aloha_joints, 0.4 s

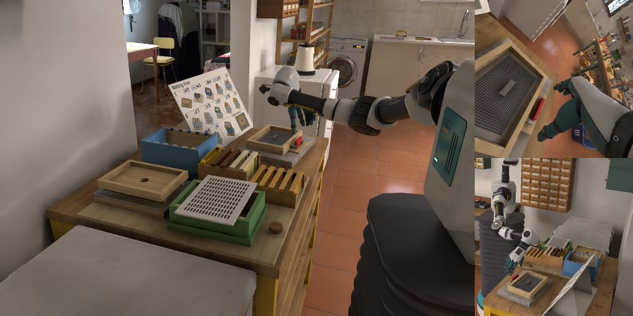R joints 23 59 63 16 -103 76, 292 -742 109, -20 9 -98, -35 -94 -1, 96, tips 15 -12 123, 21 102 125, 4 106 126, -12 104 122, -28 100 105. Torso joints 368. Base. Camera 330 574 572, 14 -90 -42, -99 -16 1
[0.399, 1.038, 1.101, 0.273, -1.803, 1.335, 1.00, 0.015, -0.012, 0.123, 0.021, 0.102, 0.125, 0.004, 0.106, 0.126, -0.012, 0.104, 0.122, -0.028, 0.100, 0.105, 0.368, 0.000, 0.000, 0.000]

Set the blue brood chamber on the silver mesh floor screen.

[0.401, 1.063, 1.115, 0.257, -1.812, 1.384, 0.77, 0.015, 0.004, 0.124, 0.021, 0.092, 0.125, 0.004, 0.094, 0.126, -0.012, 0.094, 0.122, -0.028, 0.093, 0.108, 0.368, 0.000, 0.000, 0.000]
